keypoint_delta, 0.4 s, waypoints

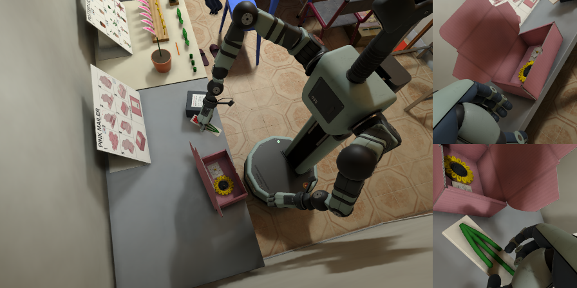R -5 1053 564, -1 100 0, -48 0 -88, 22, tips 13 15 91, 14 62 92, 5 37 54, -8 35 48. L 284 1018 215, -9 99 11, 99 9 -5, 32, tips 13 -17 105, 17 -62 105, 3 -61 106, -10 -62 102. Base. Camera 1161, 4 91 41, 100 -4 0

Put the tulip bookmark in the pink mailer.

R496502502495500487509500513t501504498i501495499m500500500r500500500 L496500502497500500505501500t500500500i500500500m500499500r500500500 B501499500
